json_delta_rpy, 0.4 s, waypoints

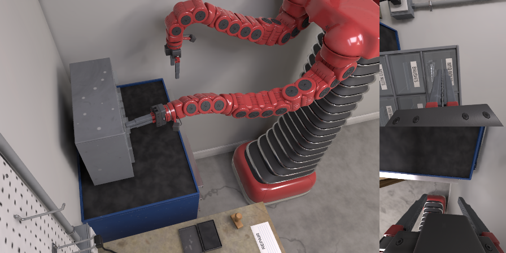R 705 -112 183, 0 0 -100, 0 -100 0, 80. L 957 221 261, 99 17 0, 0 0 100, 3. Camera 955 937 1158, -18 -58 -79, -96 27 3

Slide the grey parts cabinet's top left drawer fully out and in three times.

{"right": {"position": {"x": -0.4, "y": -0.5, "z": 0.1}, "rotation": {"roll": 0.0, "pitch": 0.1, "yaw": 0.0}}, "left": {"position": {"x": 8.5, "y": -5.2, "z": -0.8}, "rotation": {"roll": -0.1, "pitch": 0.1, "yaw": -0.4}, "grip": 0.00}}
